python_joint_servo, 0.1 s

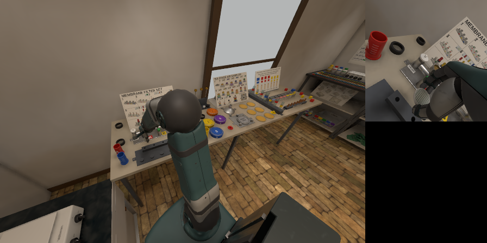R joints 4 15 121 7 0, 567 -18 111, -1 0 -100, 100 -6 -1, 33, tips 15 23 124, 24 71 126, 6 71 125. Torso joints 549. Base. Head -38 41. Camera 6 121 709, 60 -47 -65, -62 -79 0
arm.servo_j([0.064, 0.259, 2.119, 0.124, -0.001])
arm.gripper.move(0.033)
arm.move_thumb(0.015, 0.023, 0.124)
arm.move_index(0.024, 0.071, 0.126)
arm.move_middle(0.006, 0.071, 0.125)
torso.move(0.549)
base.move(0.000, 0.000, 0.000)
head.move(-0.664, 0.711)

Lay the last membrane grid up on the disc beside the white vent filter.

arm.servo_j([0.076, 0.331, 1.949, 0.215, -0.006])
arm.gripper.move(0.019)
arm.move_thumb(0.016, 0.033, 0.122)
arm.move_index(0.023, 0.066, 0.125)
arm.move_middle(0.006, 0.066, 0.124)
